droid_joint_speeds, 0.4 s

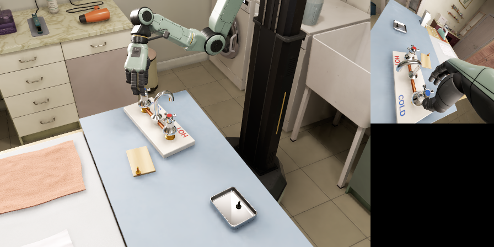R joints 4 18 107 30 -100 -43, 602 71 149, 0 0 -100, 63 77 0, 52, tips 20 20 149, 31 91 150, 8 92 150, -13 48 80. Torso joints 798. Base. Camera 1003 1190 957, -36 -67 -65, -88 47 0

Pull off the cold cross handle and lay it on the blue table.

[0.00, -0.05, -0.07, -0.01, 0.11, -0.07, 0.69, 0.000, 0.012, 0.000, 0.000, -0.018, 0.000, 0.000, -0.018, 0.000, 0.000, 0.000, 0.000, 0.000, 0.000, 0.000, 0.000]
